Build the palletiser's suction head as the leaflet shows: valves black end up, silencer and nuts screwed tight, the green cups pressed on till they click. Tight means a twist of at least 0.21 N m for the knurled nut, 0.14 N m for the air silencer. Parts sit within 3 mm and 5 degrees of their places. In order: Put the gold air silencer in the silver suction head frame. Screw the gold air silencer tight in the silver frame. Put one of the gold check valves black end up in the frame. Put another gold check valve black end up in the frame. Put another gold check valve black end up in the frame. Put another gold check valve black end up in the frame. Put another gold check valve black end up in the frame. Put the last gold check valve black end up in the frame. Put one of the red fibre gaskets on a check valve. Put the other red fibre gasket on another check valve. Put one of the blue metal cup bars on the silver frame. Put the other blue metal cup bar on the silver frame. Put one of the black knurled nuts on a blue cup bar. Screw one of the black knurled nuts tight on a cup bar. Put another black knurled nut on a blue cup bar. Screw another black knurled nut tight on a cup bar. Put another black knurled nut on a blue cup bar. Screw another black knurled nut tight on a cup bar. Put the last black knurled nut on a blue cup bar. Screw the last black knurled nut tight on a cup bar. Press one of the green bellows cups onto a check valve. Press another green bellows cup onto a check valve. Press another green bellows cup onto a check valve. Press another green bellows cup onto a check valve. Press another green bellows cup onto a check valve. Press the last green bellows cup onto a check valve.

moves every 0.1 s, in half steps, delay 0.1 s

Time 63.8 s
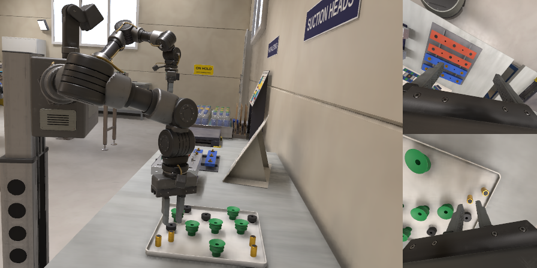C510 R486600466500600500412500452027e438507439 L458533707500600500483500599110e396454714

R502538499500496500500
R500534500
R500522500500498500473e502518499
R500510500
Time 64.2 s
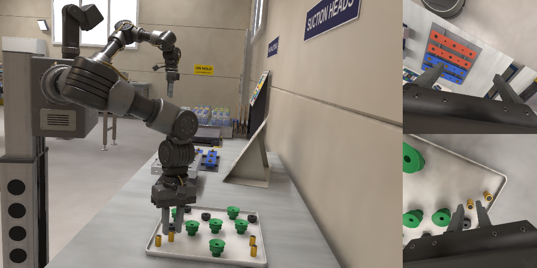C510 R487606466499600500413499450026e440510439 L458533707500600500483500599110e396454714

hold
hold
R500496500
R500482506
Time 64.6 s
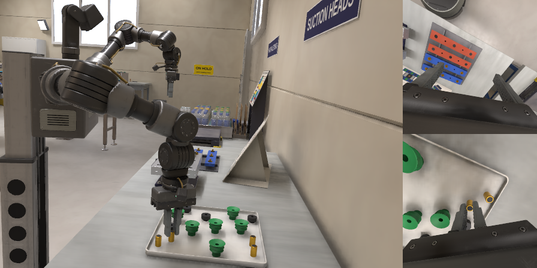C510 R487607466500600500413500450014e439511439 L458533707500600500483500599110e396454714

R502466518
R504458554
R509456590500498500500
R510460617500496500500
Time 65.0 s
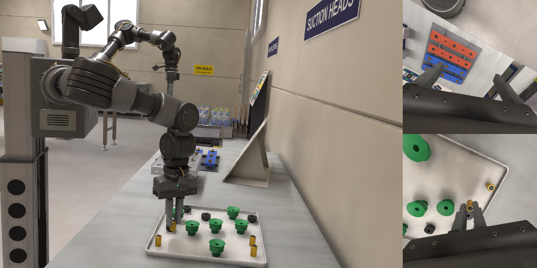C510 R487599476500600500413500450014e443508442 L458532707500600500483500599110e396454714

R513462625e569466556
R511464628501496502500e575462569
R511462626e574464576
R511462626e569466581
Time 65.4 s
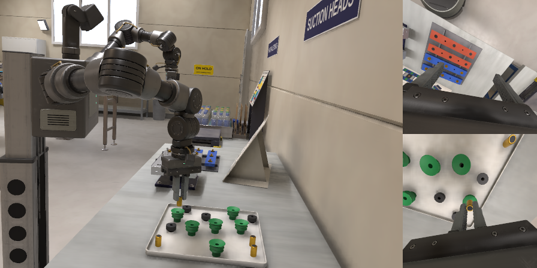C510 R490591502500600499415499448014e458501456 L458533707500600500483500599110e396454714

R511462628502498499500e566466591
R512462629500496500500e562450601
R511464628500496500500e555450608
R511464626500496500500e546460607
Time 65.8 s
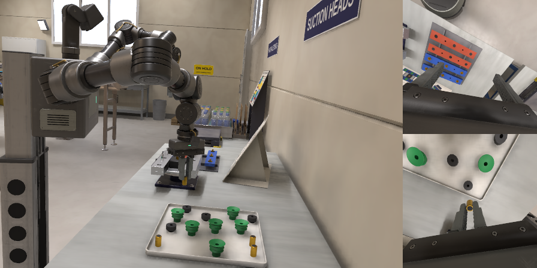C510 R492584528500600499416499446014e471491477 L458533707500600500483500599110e396454714

R511462626e540470607
R512464623502498499500e532474608
R513464625502496499500e525474612
R511464626
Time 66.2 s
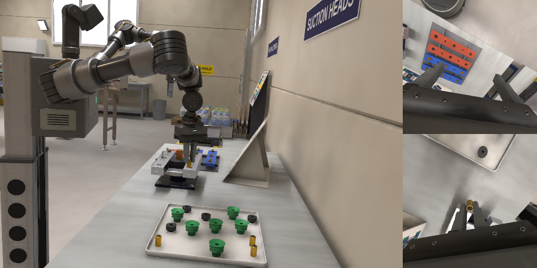C510 R494576554500600500417500444014e478486500 L458533707500600500483500599110e396454714

R511464628500496500500e508468623
R511478628e498468626
R511494626e496488627
R510522605502498499500e502518606
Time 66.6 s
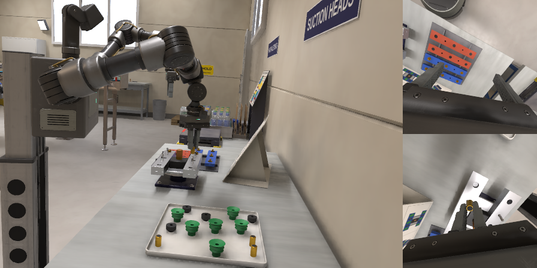C510 R496572581500600499418499443014e478481526 L458533707500600500483500599110e396454714

R508542582
R506546547502498499500
R503536520
R501520504
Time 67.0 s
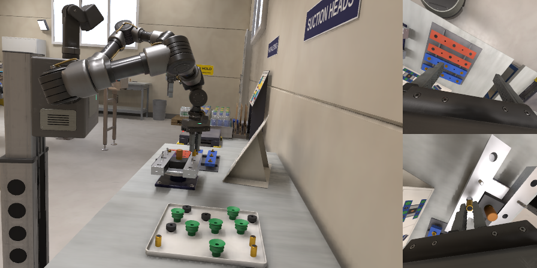C510 R497580593500600500419500442014e479487538 L458533707500600500483500599110e396454714

hold
hold
hold
hold
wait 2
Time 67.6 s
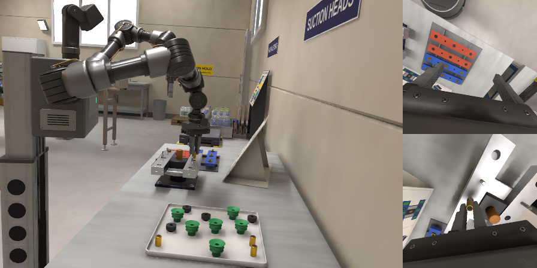C510 R497580593500600500419500442014e479488538 L458533707500600500483500599110e396454714

R501498497
hold
R499500498
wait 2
R498506501
R498512501
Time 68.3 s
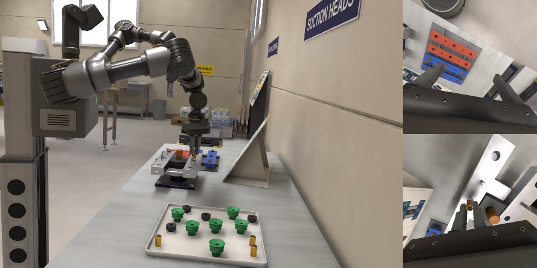C510 R497581592500600500419500442014e479488538 L458533707500600500483500599110e396454714

R498516501
R500516500
R499518498
R497520499
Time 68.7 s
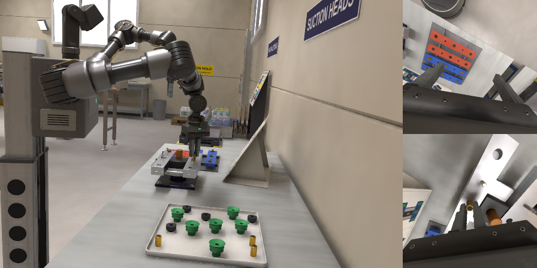C510 R497584592500600500419500442014e480491538 L458533707500600500483500599110e396454714

R500518500
R500514500
R500508500
hold
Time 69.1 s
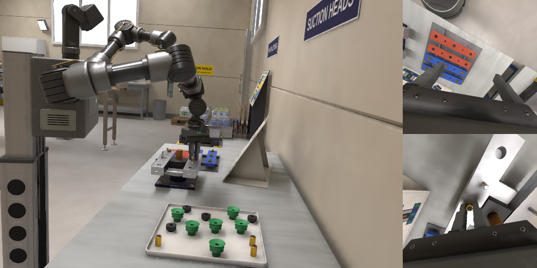C510 R497587592500600500419500442014e480493538 L458533707500600500483500599110e396454714

hold
R500502500500500500513
hold
hold
hold
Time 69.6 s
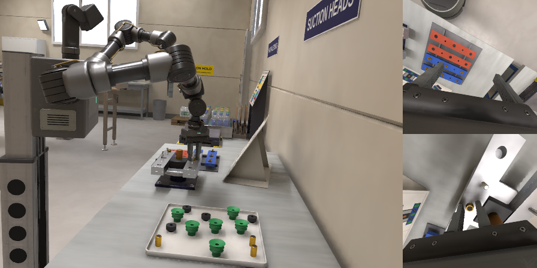C510 R497588593500600500419500442027e480493538 L458533707500600500483500599110e396454714

R499490496
R497472492
R495456468
R489450427500498500500
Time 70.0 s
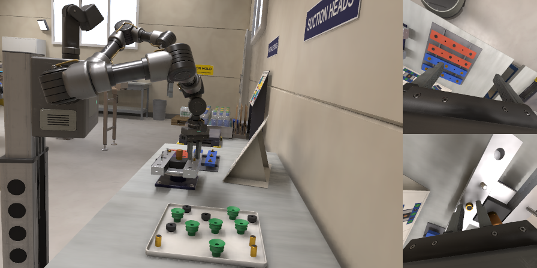C510 R496584591500600500419500442027e480489535 L458533707500600500483500599110e396454714

R485464391500496500500e497462395
R482486373e493474379
R480506367501496502500
R480516367499496503500
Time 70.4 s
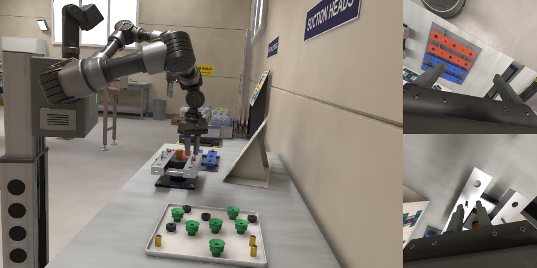C510 R494578569501600500420501440027e479484511 L458533707500600500484500599110e396454715

R482520371498496501500
R480522371
R479524369500496500500e463512384
R481524369
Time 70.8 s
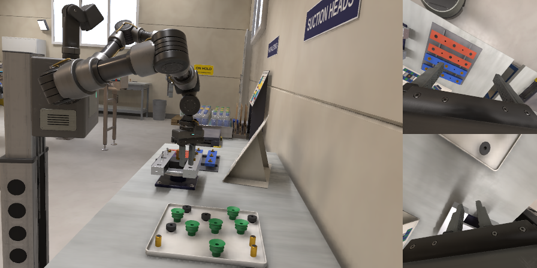C510 R490583542500600500421500438027e474487486 L458533707500600500483500599110e396454715

R481524369498496501500
R482524371
R482522371498496501500
R481522369e424526400
